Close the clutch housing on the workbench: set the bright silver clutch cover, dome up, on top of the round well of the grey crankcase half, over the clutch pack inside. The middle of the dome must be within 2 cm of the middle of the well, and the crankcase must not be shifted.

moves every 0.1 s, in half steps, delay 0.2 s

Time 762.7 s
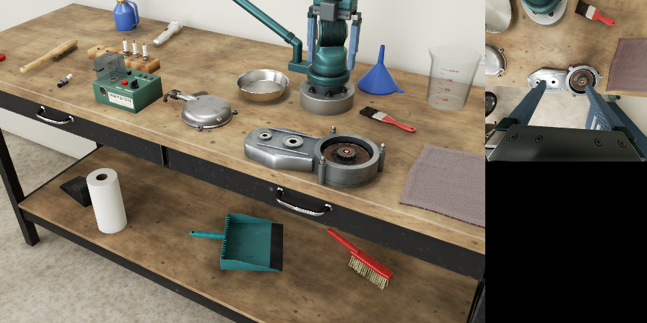C535 R543616504500600500585500447080

hold
R487502509500506500500
R466506522500516500495
R436510540500530500500
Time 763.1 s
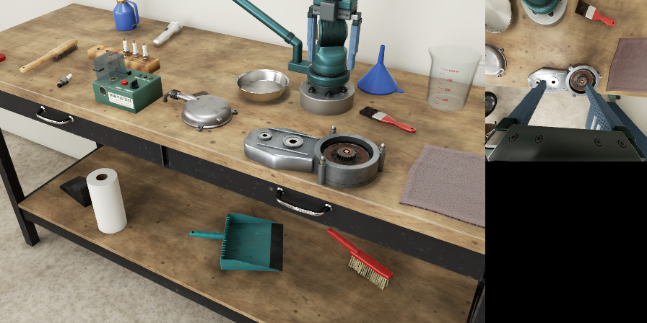C535 R542616504500600500584500446080

R411514556498544501488
R393520569498554501500
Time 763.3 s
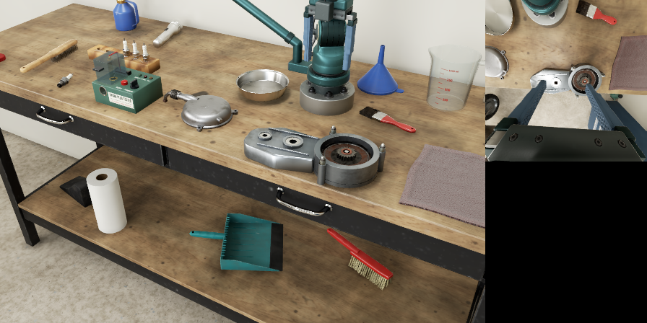C535 R539617506500600500582500442075

R384524574500558503492
R381526577500558503500
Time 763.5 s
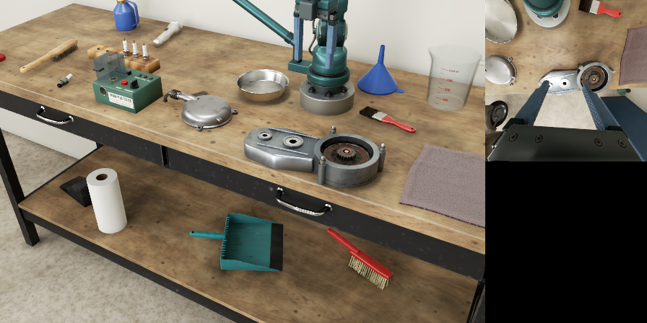C535 R532618511500600499574499432068

R381528577501558504493
R381532577501558504500
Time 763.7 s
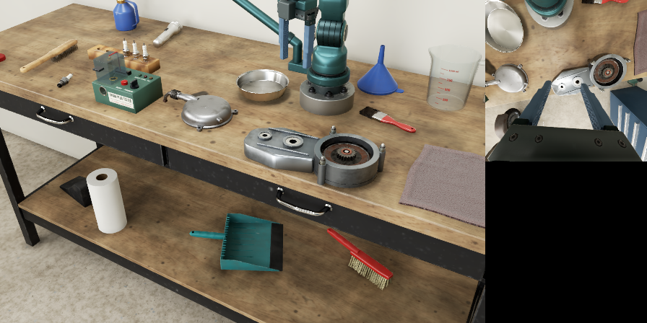C535 R522620517500600499561499421060

R381536577501560504494
R381538577500560503500
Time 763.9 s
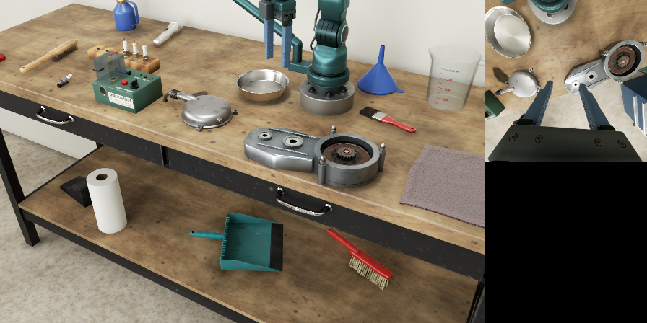C535 R512623523499600499547499412053

R381540577500560503497
R383544576503558503500
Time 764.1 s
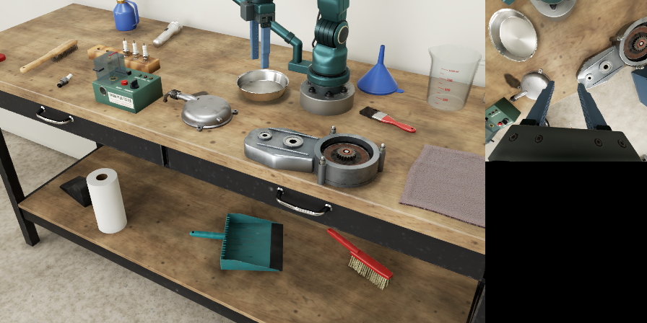C535 R503626529499600499532499405047

R384548574503558503500
R386554573503558503500
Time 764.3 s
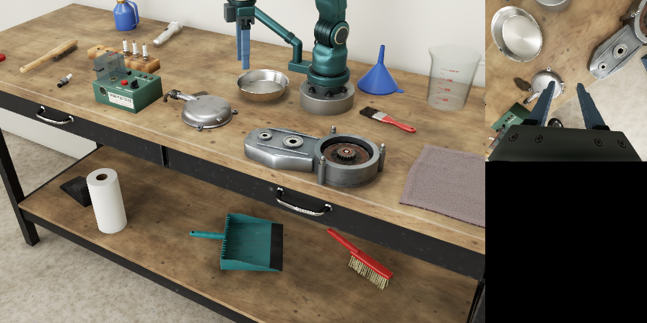C535 R493629535498600499515499401044

R386558573501560504500
R389564571501560504500
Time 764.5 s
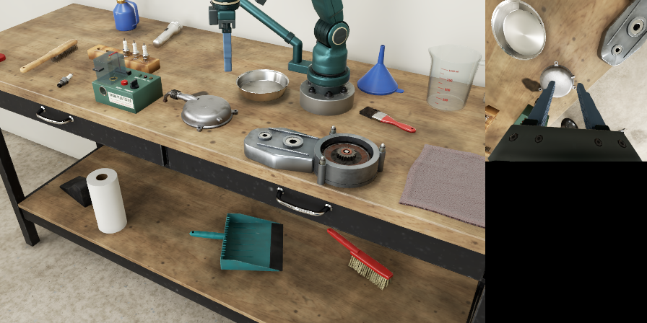C535 R484633541498600500499500400044

R393572569501560504500
R405578562503556503500
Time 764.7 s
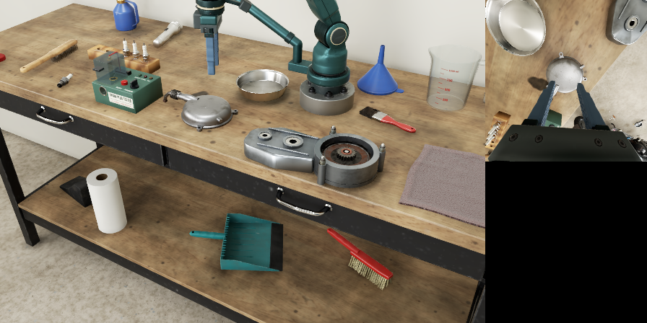C535 R475638547498600500482500402044

R420582551503552503500
R442576537503538503500
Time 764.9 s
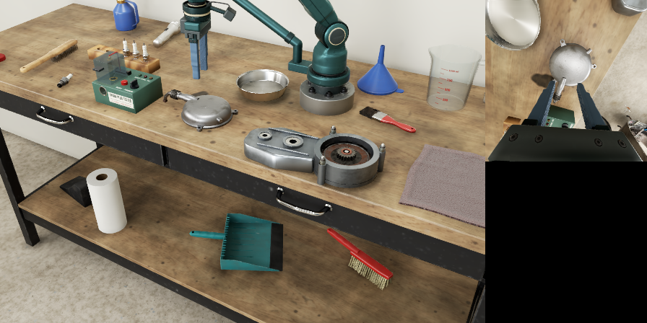C535 R466643553497600501466500406044

R463564522
R482544510501510502500
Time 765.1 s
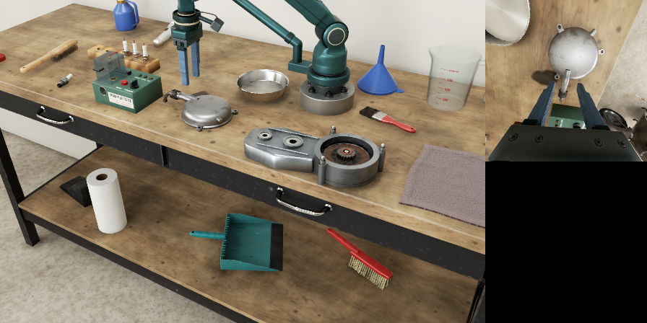C535 R460650557497600502452500412044

hold
hold
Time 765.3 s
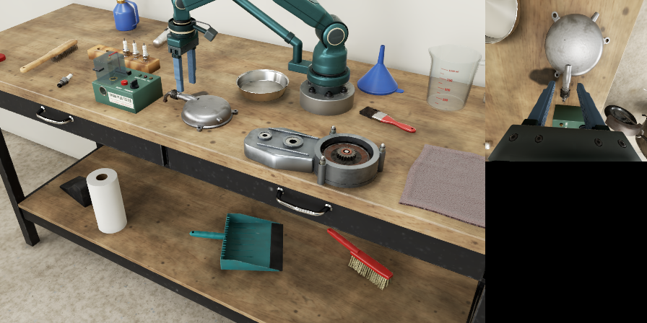C535 R457655559497600502447500415044

hold
hold
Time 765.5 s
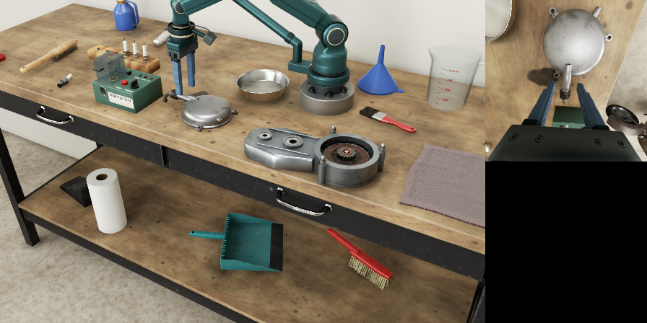C535 R456657559496600503446500416044

R500502500
R499514498
R499528498
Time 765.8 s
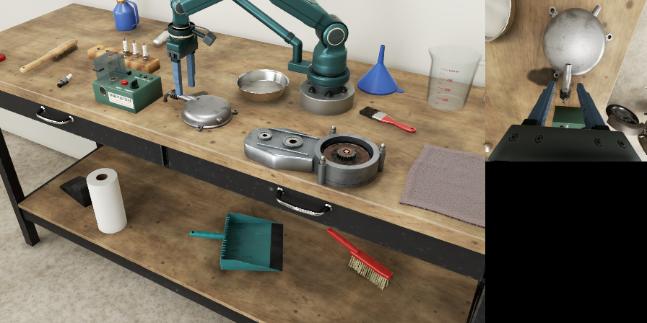C535 R456657559496600503446500416044

R502540499
R502542499
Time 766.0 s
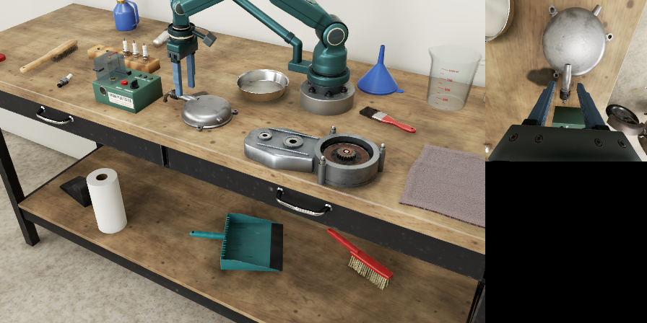C535 R456658559496600503446500416044

R502534499
R502524499
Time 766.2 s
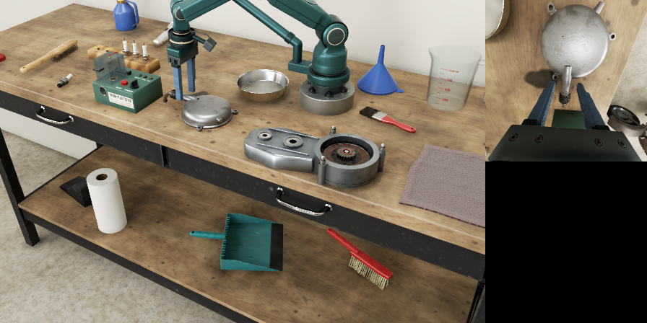C535 R456662559496600503446500416044

R502514499
hold
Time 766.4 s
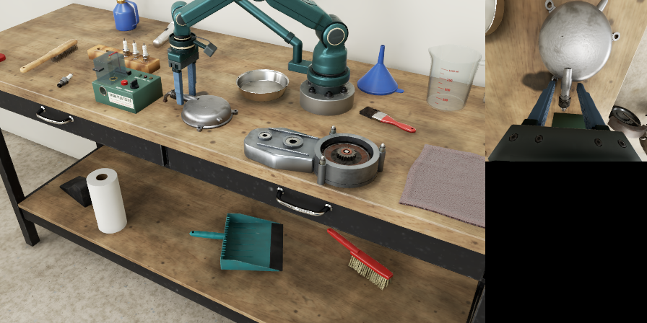C535 R456665559496600503446500416044

hold
R500500500500500500460
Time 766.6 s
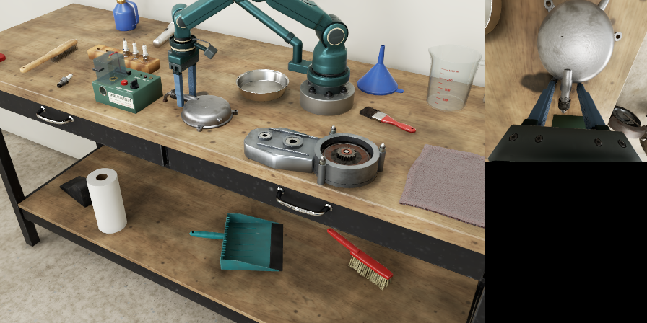C535 R457666559496600503446500416044

R500500500500500500460
R500500500500500500474
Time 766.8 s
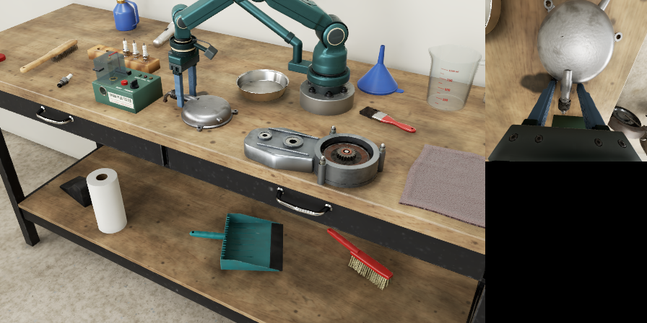C535 R457666559496600503446500416041

hold
hold
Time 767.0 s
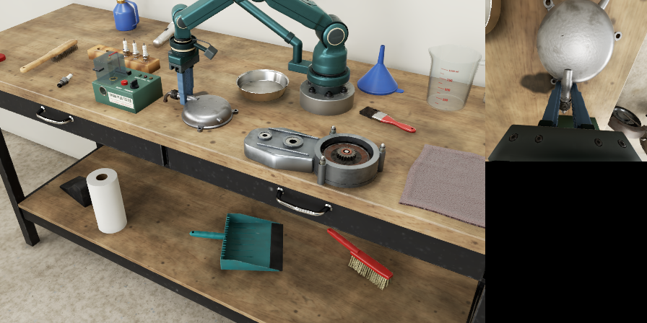C535 R457666559496600503446500416017

hold
R500484500
R502466499
R505440493500498500500
R512420487500494500500
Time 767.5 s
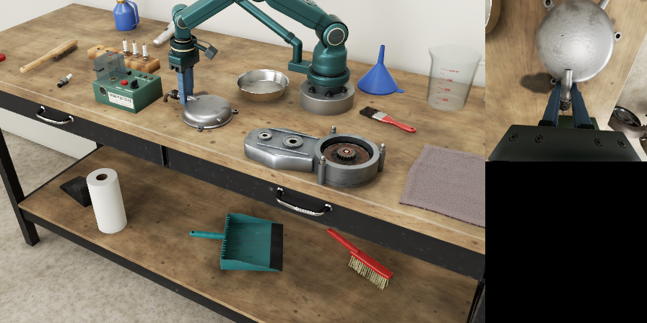C535 R457666559496600503446500416017

R529406469497490500500
R546402452497488500500
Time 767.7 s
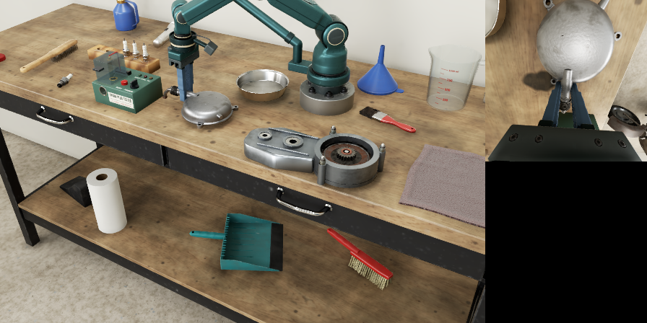C535 R457662559496600503447501415017

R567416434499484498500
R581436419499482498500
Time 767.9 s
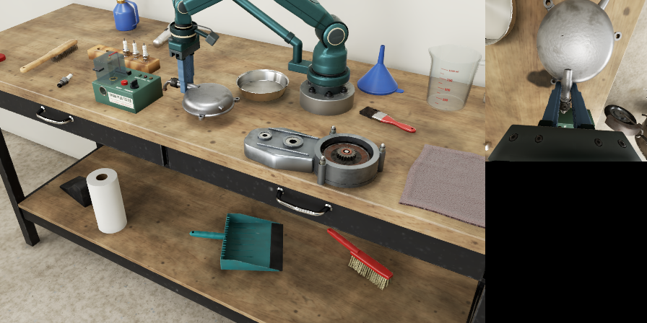C535 R458654557496600503449500414017

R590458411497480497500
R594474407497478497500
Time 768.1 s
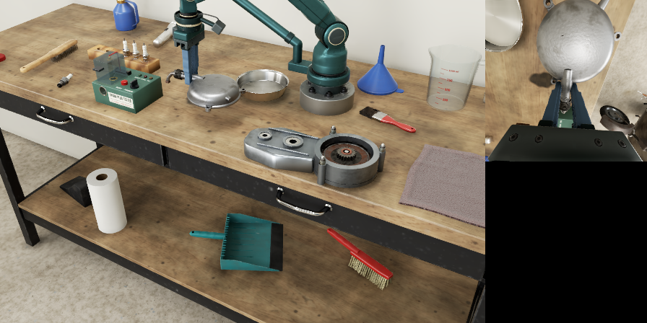C535 R463646552495600502452500412017

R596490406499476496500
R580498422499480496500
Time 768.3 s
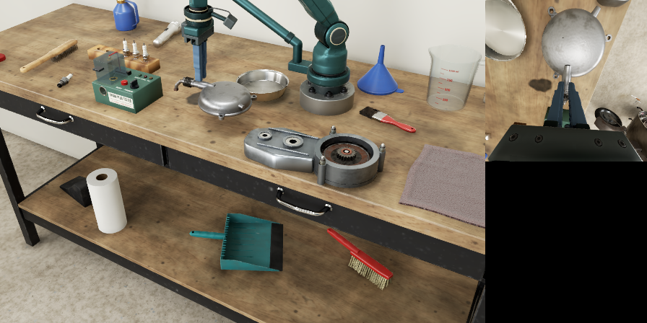C535 R470642545495600502457500410000

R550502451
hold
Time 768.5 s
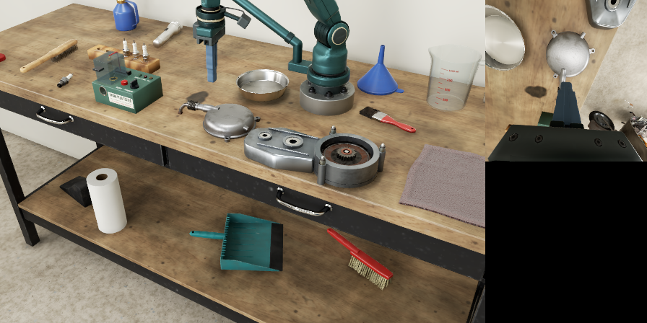C535 R478640537496600501463500407000

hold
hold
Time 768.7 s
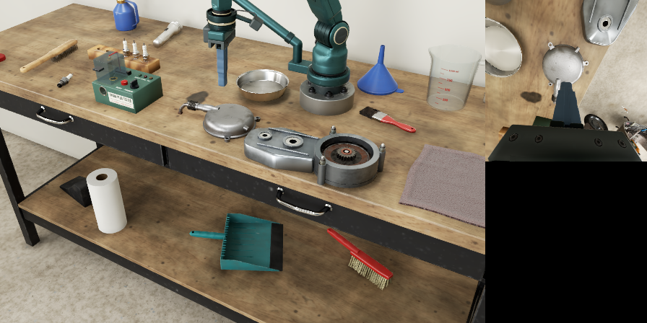C535 R483640532496600501468500405000

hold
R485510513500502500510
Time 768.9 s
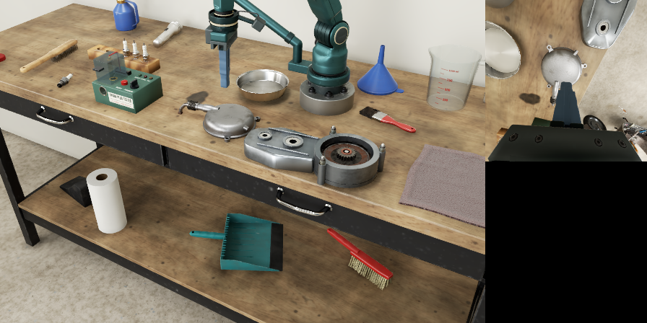C535 R484641531497600501468500405000

R470522529501504502540
R447538549501508502533
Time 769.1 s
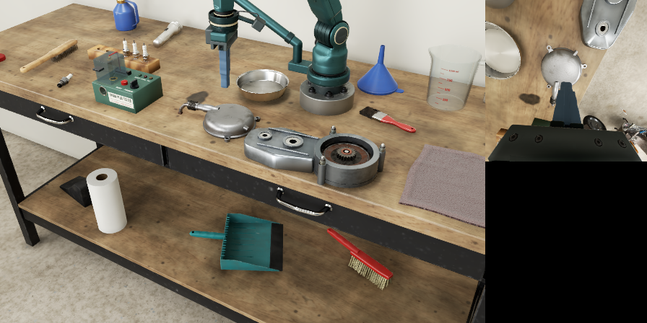C535 R484641531497600501468500405000

R434550561501512502506
R435560559501512502500
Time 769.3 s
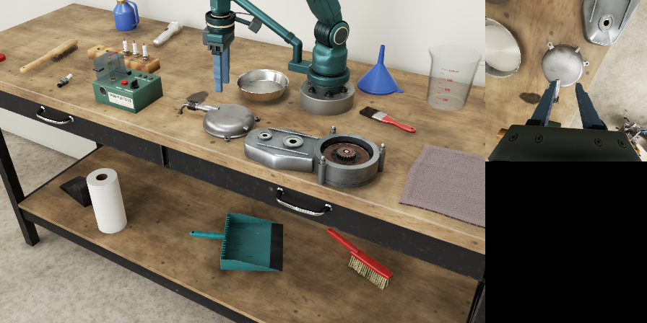C535 R481643533497600501467500406041

R446564550501510502500
R465558533501508502500
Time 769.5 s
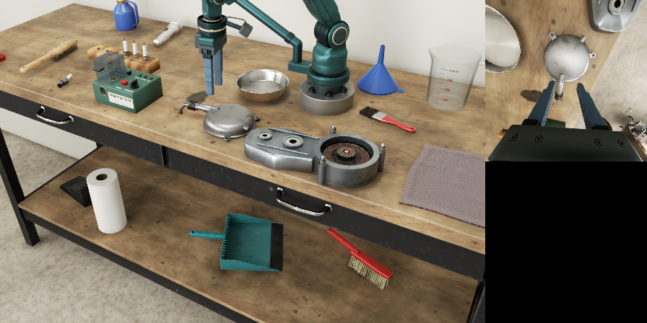C535 R476647538497600501464500407044

R480546517
R491530508
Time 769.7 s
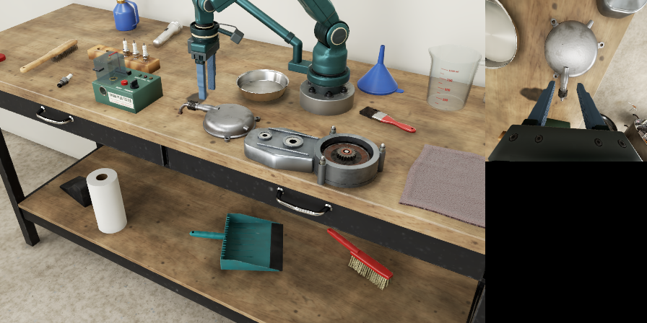C535 R471652543497600502461500408044

hold
hold
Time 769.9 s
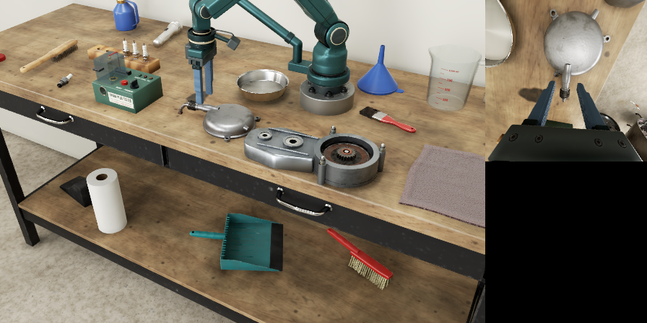C535 R470656544497600502460500408044

hold
hold
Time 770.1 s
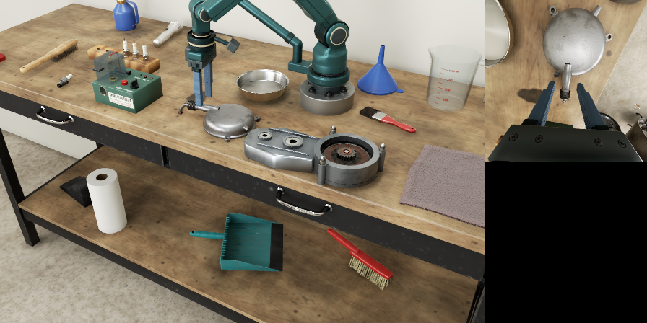C535 R470657544496600502460500408044

R502514499
R502528499
R502540499
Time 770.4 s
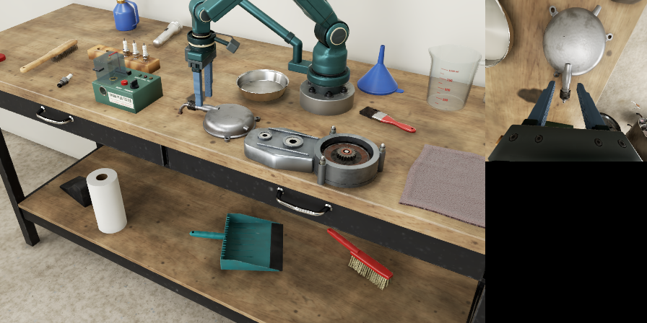C535 R470657544496600502460500408044

R502540499
R502534499
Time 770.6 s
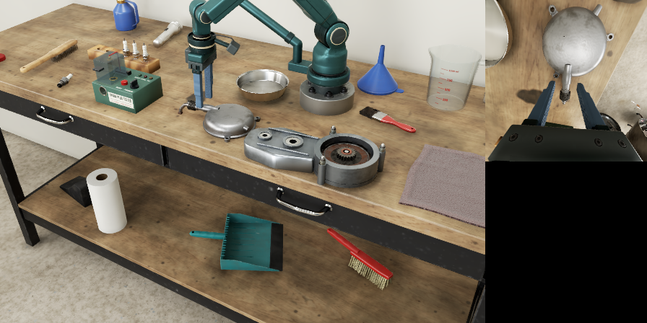C535 R470659544496600502460500408044

R503524500
R502514499
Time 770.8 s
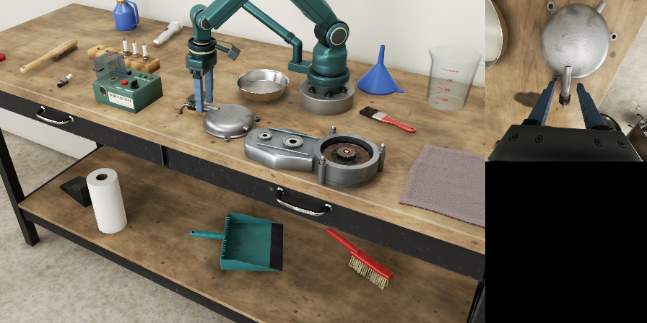C535 R470663544496600502460500408044

hold
hold
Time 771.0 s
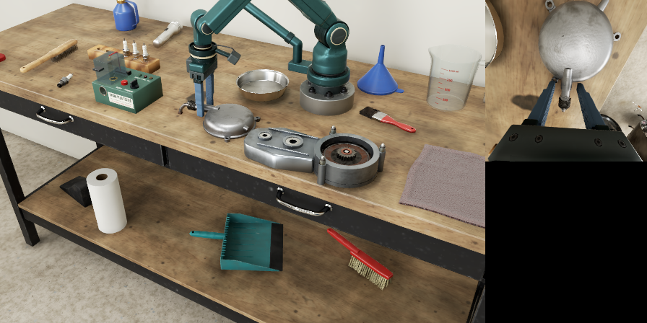C535 R470665544496600502460500408044

R500500500500500500460
R500500500500500500460
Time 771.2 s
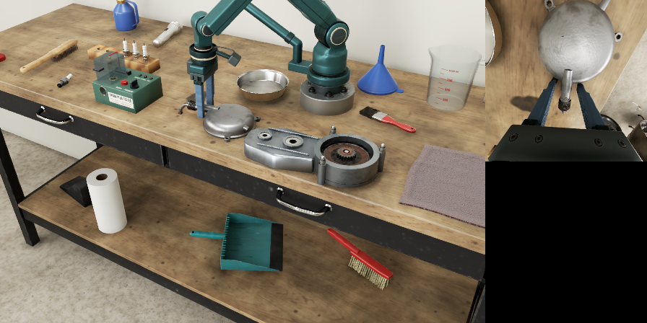C535 R470666544496600502460500408044

R500500500500500500471
hold
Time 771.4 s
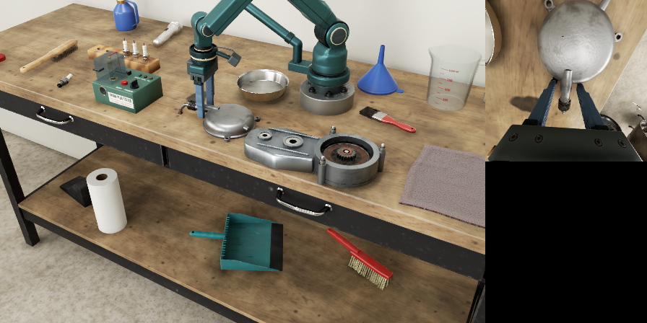C535 R470666544496600502460500408029

hold
hold
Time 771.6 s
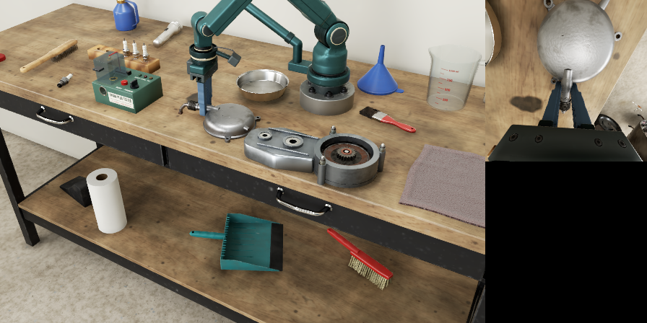C535 R470666544496600502460500409017

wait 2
R501484502500500500500
R501466502
R500436497500498500500
R503412492500496500500
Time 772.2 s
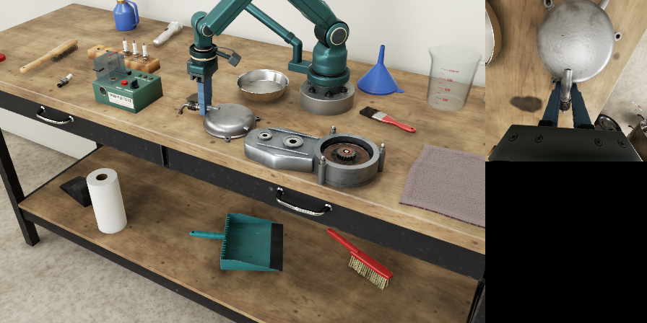C535 R470666544496600502460500409017

R517392477499492498500
R535388461499488498500
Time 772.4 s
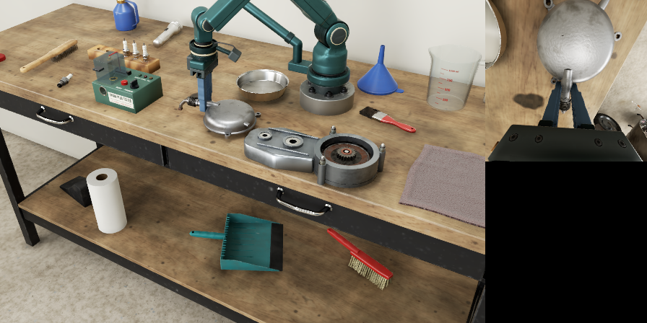C535 R470662544496600502460500408017

R559408440497484497500
R580438422497480497500
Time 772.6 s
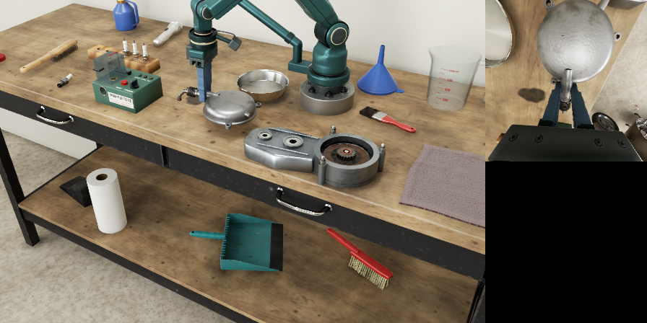C535 R471653543496600502462500408017

R595468409497478497500
R601488403497478497500
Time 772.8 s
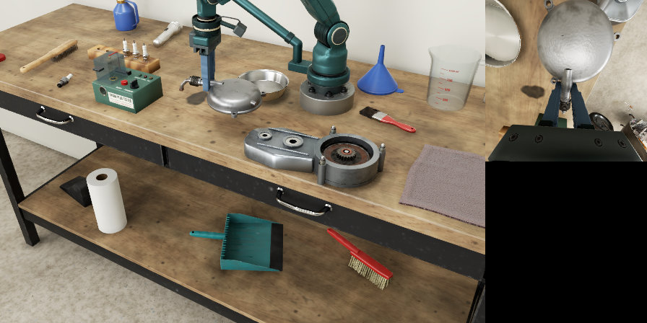C535 R475644538496600502465500406017

R604498401497478497500
R606502399496476495500
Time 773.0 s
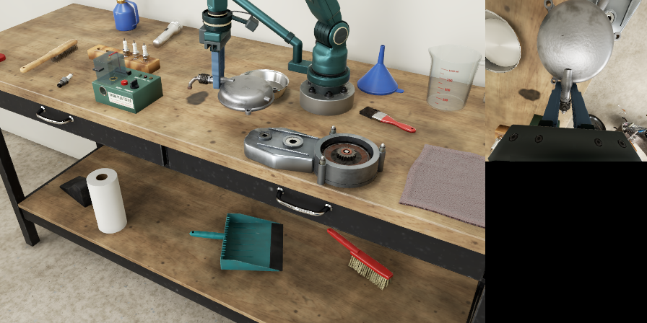C535 R482641531496600501471500404017

R605502398496476495500
R605502398498476494500
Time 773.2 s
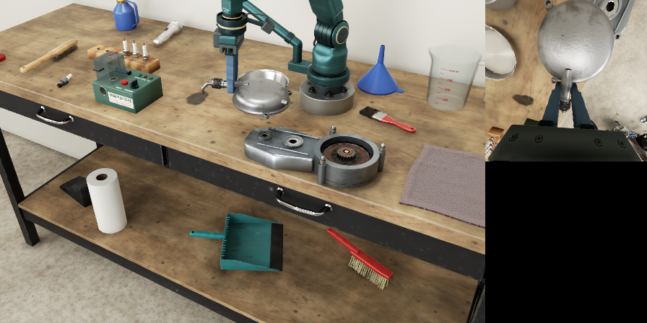C535 R491640523496600501477500403017

R606502399499478496500
R606502399499478496500
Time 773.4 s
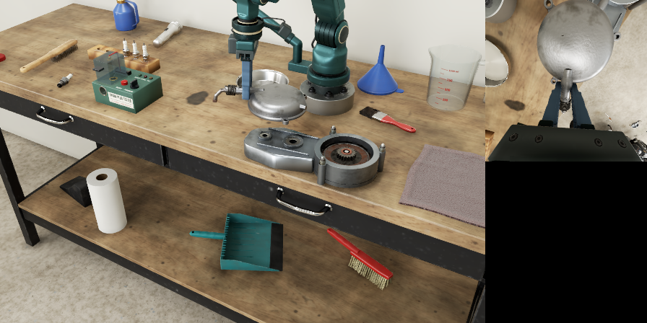C535 R499641515497600500484499401017

R607502401497480497500
R606506402496482495500
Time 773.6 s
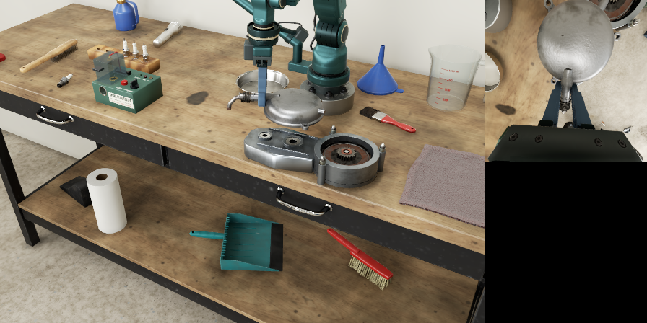C535 R508641506498600500491499400017

R597514413498484494500
R582524426499488496500
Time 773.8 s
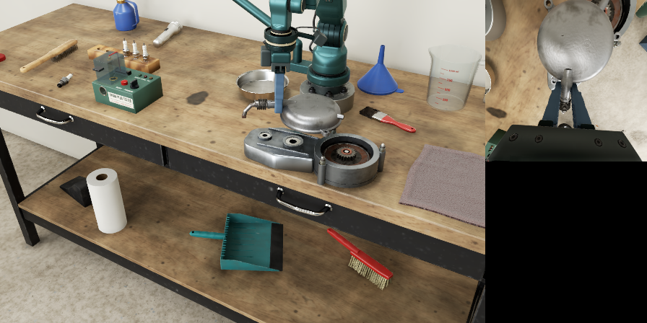C535 R516641498498600499497499400017

R556532448
R533536468499496498500
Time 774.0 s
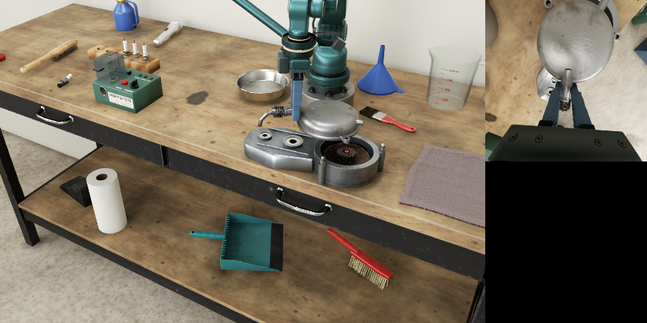C535 R525641491499600499502499400017

R517526486
R508514493
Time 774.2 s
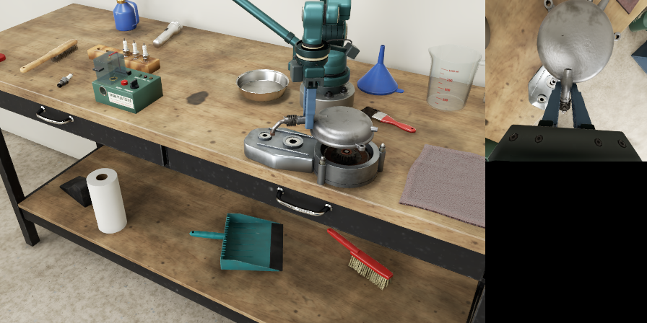C535 R530644486500600499505499400017

R503504497
hold
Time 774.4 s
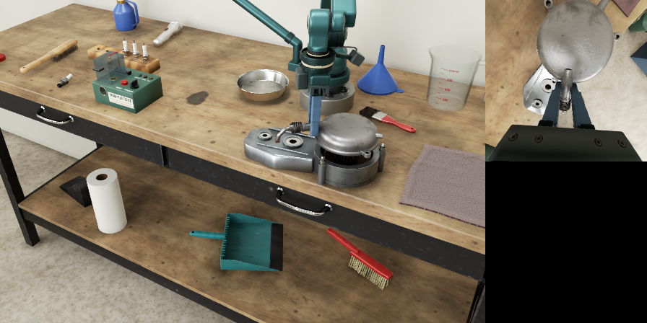C535 R532647484500600499505499400017

hold
hold
